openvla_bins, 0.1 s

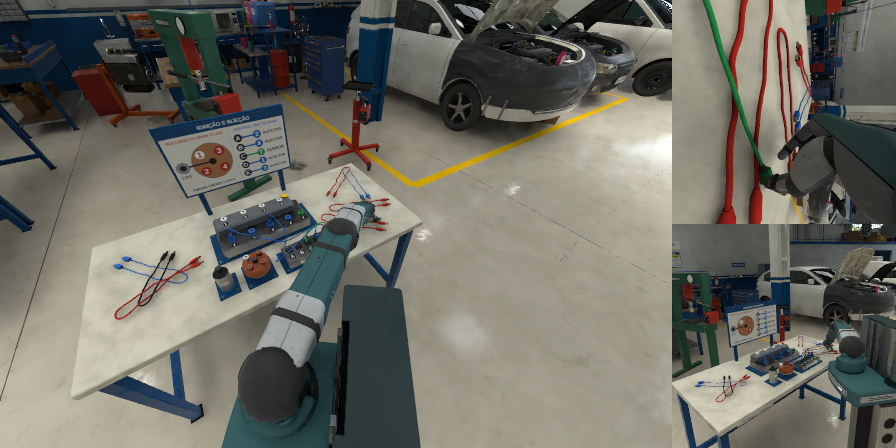R 188 -43 1182, 60 38 70, -36 -66 66, 14, tips 12 25 125, 15 65 126, 6 44 74. Base. Head -85 45. Camera 1628, 0 -71 -70

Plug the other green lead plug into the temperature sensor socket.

129 130 127 128 128 128 26 129 129 128 128 128 128 128 128 128 128 128 128 128 128
